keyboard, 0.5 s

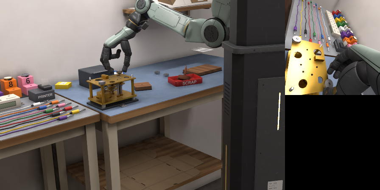R -115 392 1688, 0 100 0, -100 0 -5, 34, tips 20 29 149, 31 82 150, 8 82 150, -13 48 80. Base. Camera 510, -1 29 96, 100 4 0

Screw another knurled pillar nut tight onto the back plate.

> a26 s16 x4 thumb 0 1 -1
